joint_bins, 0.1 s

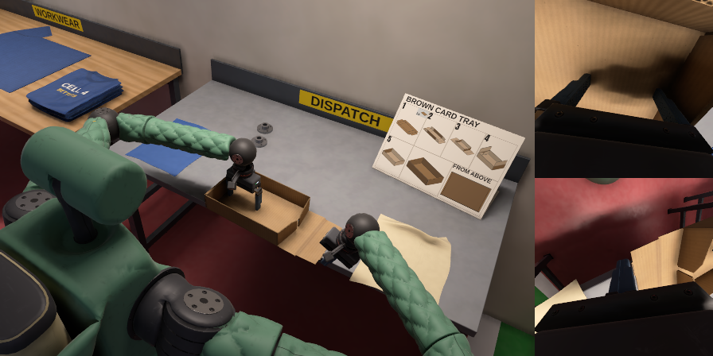R joints 63 76 -69 130 95 -71 52, 564 -301 31, 1 40 -92, 2 92 40, 0. L joints 79 38 -85 117 81 -92 76, 654 66 15, 0 0 -100, 4 100 0, 110. Torso joints 548. Base. Camera -216 -585 1054, 64 41 -65, 55 -83 2

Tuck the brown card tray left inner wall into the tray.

123 129 127 126 130 136 122 1 128 128 128 128 128 128 128 255 128 128 128 128
